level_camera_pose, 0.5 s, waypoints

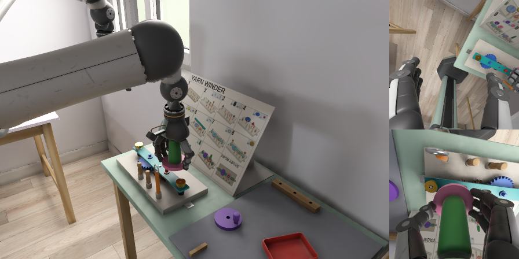R -63 514 769, -3 100 2, -75 -3 66, 68, tips 0 -44 145, 23 39 146, 0 42 146, -23 34 146. L -295 353 1019, 0 100 0, 84 0 -55, 126, tips 0 76 145, 23 -74 147, 0 -74 147, -23 -74 147. Base. Camera 1422, 0 47 88, 100 1 0
R484629442497600502425497566068t500500500i500500500m500500500r500500500 L426588505500600500584500445126t500500500i500500500m500500500r500500500 B500500500

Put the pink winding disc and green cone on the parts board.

R518629416498600503437497578053t500533492i500480496m500480497r500482496 L427588504
